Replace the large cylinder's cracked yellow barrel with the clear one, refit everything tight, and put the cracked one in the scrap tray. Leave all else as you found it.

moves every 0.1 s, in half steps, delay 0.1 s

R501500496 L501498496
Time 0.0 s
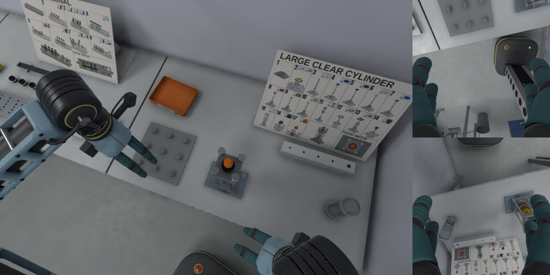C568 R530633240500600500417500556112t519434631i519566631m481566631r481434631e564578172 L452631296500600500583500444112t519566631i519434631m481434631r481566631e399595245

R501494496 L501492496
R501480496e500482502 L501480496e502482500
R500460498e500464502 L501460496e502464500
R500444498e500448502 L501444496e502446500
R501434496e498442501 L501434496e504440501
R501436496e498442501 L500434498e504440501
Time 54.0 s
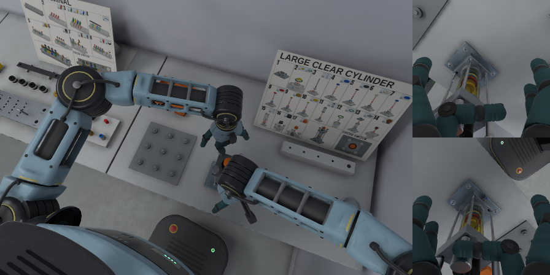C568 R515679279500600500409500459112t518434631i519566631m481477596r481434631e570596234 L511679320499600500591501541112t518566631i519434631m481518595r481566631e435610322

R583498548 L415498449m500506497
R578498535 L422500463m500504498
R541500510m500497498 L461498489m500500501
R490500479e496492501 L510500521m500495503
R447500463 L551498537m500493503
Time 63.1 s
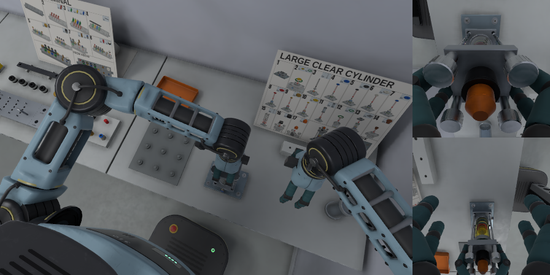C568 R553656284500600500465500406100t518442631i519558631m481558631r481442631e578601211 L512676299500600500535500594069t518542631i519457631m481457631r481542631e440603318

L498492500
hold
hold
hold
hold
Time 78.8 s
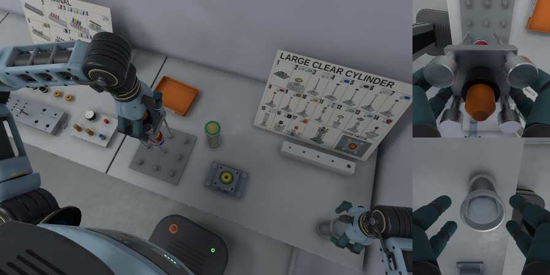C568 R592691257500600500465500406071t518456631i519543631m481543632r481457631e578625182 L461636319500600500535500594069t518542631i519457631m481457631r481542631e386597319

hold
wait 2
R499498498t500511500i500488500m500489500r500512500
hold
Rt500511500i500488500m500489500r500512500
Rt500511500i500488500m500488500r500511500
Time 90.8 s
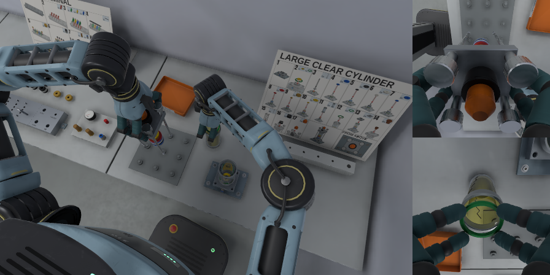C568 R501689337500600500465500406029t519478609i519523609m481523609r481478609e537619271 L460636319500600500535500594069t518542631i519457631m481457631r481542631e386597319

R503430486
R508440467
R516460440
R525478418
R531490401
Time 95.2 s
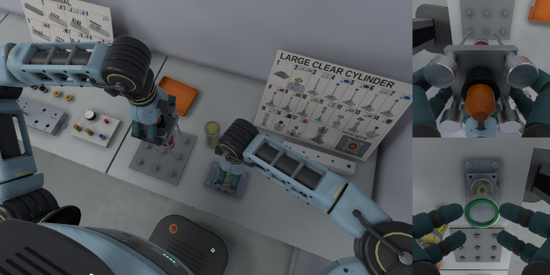C568 R518674297500600501465500406034t519475609i519525610m481525610r481475610e569604242 L471636315500600500535500594069t518542631i519457631m481457631r481542631e397593320

R618440451 L609488454
R618442451 L607488453
R618440451e527506404 L607486455e609482474
R607446457e519506418 L605488455e608486468
R587456463e511504437 L605488457e605490463
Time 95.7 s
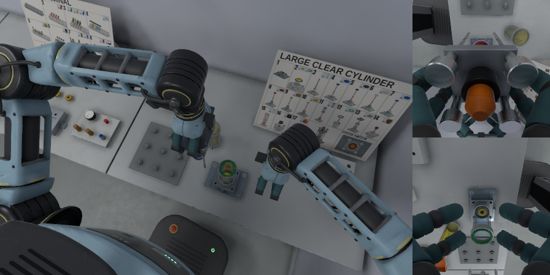C568 R541662288499600501465501406034t519475609i519525610m481525610r481475610e578605220 L494635306499600500535501594069t518542631i519457631m481457631r481542631e419589318

R557470474 L591498462e590500466
R530484484 L566514472e567508477
L539530484e539514491
L514540493e518516502
L502542499e507516506
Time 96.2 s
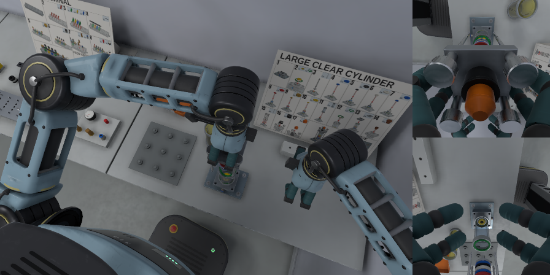C568 R554657283499600501465500406034t519475609i519525610m481525610r481475610e580606211 L512637299499600500535500594069t518542631i519457631m481457631r481542631e436589313

L497540497e502516509
L497532497e503514507
Le501508504
hold
hold
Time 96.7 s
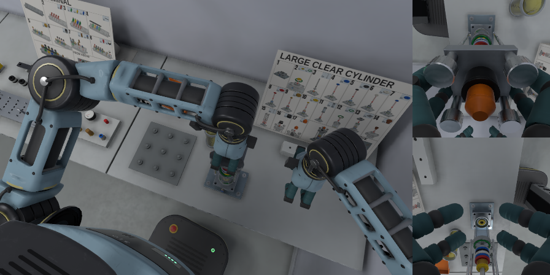C568 R554657283500600500465500406034t519475609i519525610m481525610r481475610e580606211 L512645299500600500535500594069t518542631i519457631m481457631r481542631e437592314

hold
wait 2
R496498499
R494496501 L494492499
hold
hold
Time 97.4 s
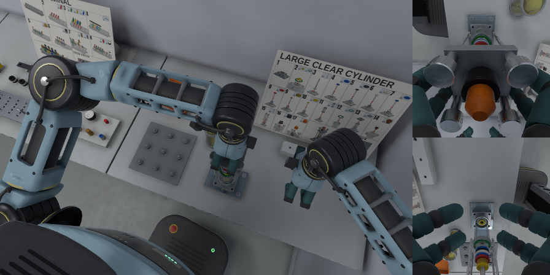C568 R554657283500600500465500406034t519475609i519525610m481525610r481475610e580605211 L512646299500600500535500594069t518542631i519457631m481457631r481542631e437592314

hold
hold
L499494498
L501498496
L501502496
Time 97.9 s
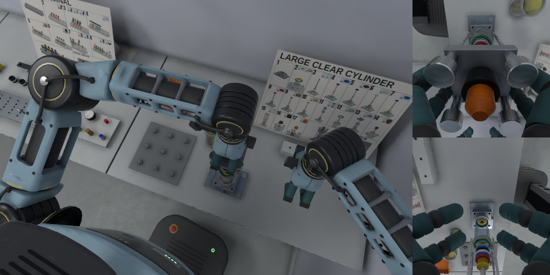C568 R553656284500600500465500406034t519475609i519525610m481525610r481475610e580605212 L512646299500600500535500594069t518542631i519457631m481457631r481542631e437592314

L499506498
L498508500
L496510499
L496510499
L497510497
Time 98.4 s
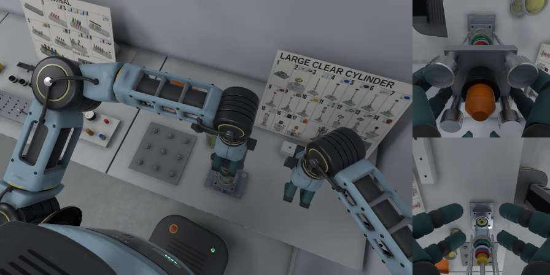C568 R553656284500600500465500406034t519475609i519525610m481525610r481475610e580605212 L513649299500600500535500594069t518542631i519457631m481457631r481542631e437593315

hold
hold
hold
hold
L494510499
L494526501
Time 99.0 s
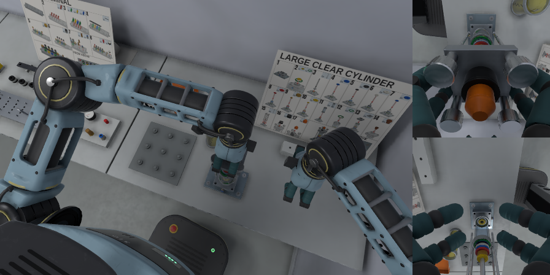C568 R553656284500600500465500406034t519475609i519525610m481525610r481475610e580605212 L513650299500600500535500594069t518542631i519457631m481457631r481542631e438594315

L492546500
L492558500
L494560501
L494560499
L494556499
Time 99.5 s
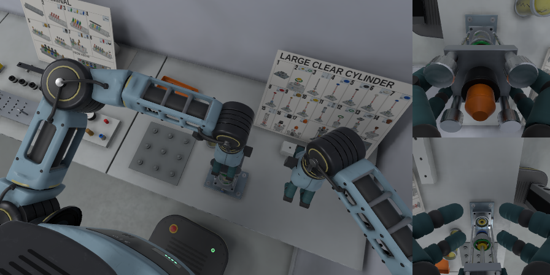C568 R553656284500600500465500406034t519475609i519525610m481525610r481475610e580605212 L512663299500600500535500594069t518542631i519457631m481457631r481542631e438599317

L495554497
L497548497
L497538497
L496522499
L496508499
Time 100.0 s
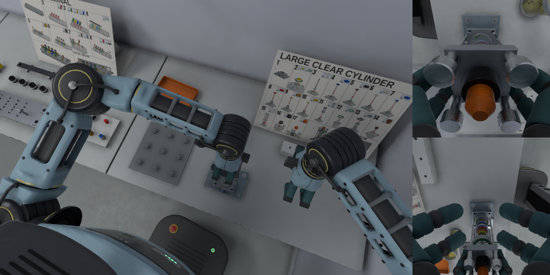C568 R553656284500600500465500406034t519475609i519525610m481525610r481475610e580605212 L512673299500600500535500594069t518542631i519457631m481457631r481542631e439603318

hold
hold
hold
L497498497
L497502497
L497508497
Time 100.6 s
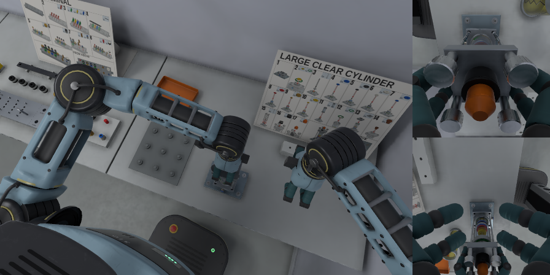C568 R553656284500600500465500406034t519475609i519525610m481525610r481475610e580605212 L512675299500600500535500594069t518542631i519457631m481457631r481542631e439604318

L497510497
L497510497
L497510497
L497512497
L498512500
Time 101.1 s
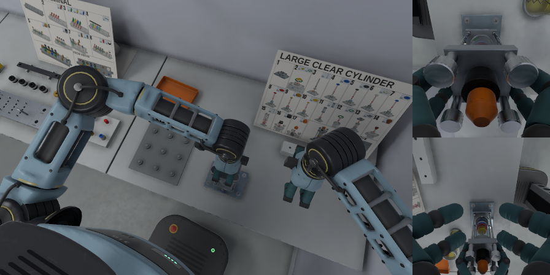C568 R553656284500600500465500406034t519475609i519525610m481525610r481475610e580605212 L512678299500600500535500594069t518542631i519457631m481457631r481543631e440606318

hold
L497504497
hold
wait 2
Rt500498503i500502502m500502502r500498502
Rt500489513i500510512m500510512r500490512
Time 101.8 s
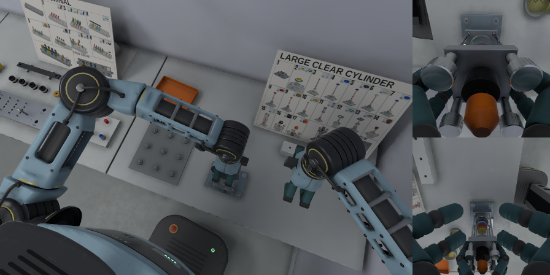C568 R553656284500600500465500406034t519475609i519525610m481525610r481475610e580605212 L512680299500600500535500594069t518542631i519457631m481457631r481542631e440606318

Rt500477520i500525520m500525520r500475520
Rt500469517i500534518m500534518r500466518
Rt500471509i500530511m500530511r500470511
Ri500517503m500518503r500482503
Rt500492500i500509500m500509500r500491500
